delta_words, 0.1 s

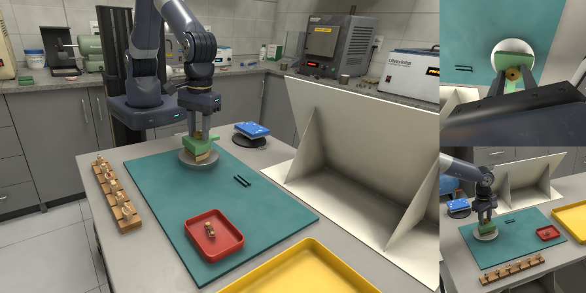R -46 280 635, 0 100 -1, -83 0 56, 36. Camera 375, 2 45 89, 100 -5 0

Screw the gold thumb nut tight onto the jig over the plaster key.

R near 1 ccw 27 close 1
